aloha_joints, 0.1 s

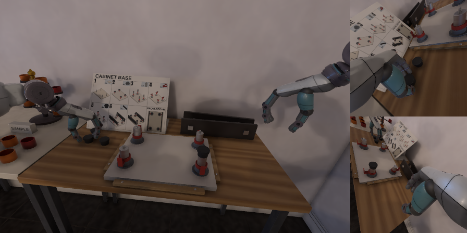R joints 125 52 -71 83 104 -75 -27, 845 -277 217, 0 1 -100, 53 85 1, 52, tips 21 22 153, 34 94 155, 9 94 155. L joints 98 82 -65 106 91 -52 -9, 702 467 30, 1 0 -100, -87 50 -1, 43, tips 21 -27 153, 33 -90 155, 9 -90 155. Torso joints 288. Camera 282 -114 436, 85 32 -43, 38 -93 5
[1.710, 1.436, -1.130, 1.846, 1.596, -0.902, -0.158, 0.36, 0.021, -0.027, 0.153, 0.033, -0.090, 0.155, 0.009, -0.090, 0.155, 2.181, 0.906, -1.237, 1.441, 1.817, -1.308, -0.474, 0.44, 0.021, 0.022, 0.153, 0.034, 0.094, 0.155, 0.009, 0.094, 0.155, 0.288]

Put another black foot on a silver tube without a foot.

[1.710, 1.436, -1.130, 1.846, 1.596, -0.903, -0.158, 0.18, 0.023, -0.050, 0.148, 0.032, -0.079, 0.153, 0.009, -0.079, 0.151, 2.181, 0.906, -1.237, 1.440, 1.817, -1.308, -0.474, 0.44, 0.021, 0.022, 0.153, 0.034, 0.094, 0.155, 0.009, 0.094, 0.155, 0.288]
